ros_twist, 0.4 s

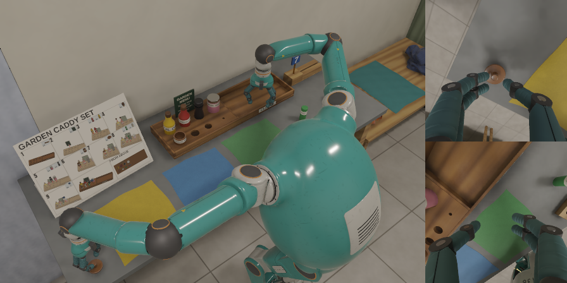R 396 -198 964, 0 0 -100, -79 -61 0, 54, tips 0 -36 145, 12 35 147, -12 35 147. L 340 664 878, 1 0 -100, 35 -94 0, 23, tips 0 20 145, 12 -20 147, -12 -20 147. Base. Camera -344 790 2074, 48 -47 -74, -70 -71 0

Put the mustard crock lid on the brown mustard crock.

right_twist: {linear: {x: -0.058, y: -0.192, z: 0.002}, angular: {x: 0.00, y: 0.00, z: 0.00}}
right_gripper: {position: 0.055}
right_thumb: {thumb_x: 0.000, thumb_y: 0.000, thumb_z: 0.000}
right_index: {index_x: 0.000, index_y: 0.000, index_z: 0.000}
right_middle: {middle_x: 0.000, middle_y: 0.000, middle_z: 0.000}
left_twist: {linear: {x: 0.000, y: 0.000, z: -0.016}, angular: {x: 0.00, y: 0.00, z: 0.02}}
left_gripper: {position: 0.023}
left_thumb: {thumb_x: 0.000, thumb_y: 0.000, thumb_z: 0.000}
left_index: {index_x: 0.000, index_y: 0.000, index_z: 0.000}
left_middle: {middle_x: 0.000, middle_y: 0.000, middle_z: 0.000}
cmd_vel: {linear: {x: 0.000, y: 0.000}, angular: {z: 0.000}}
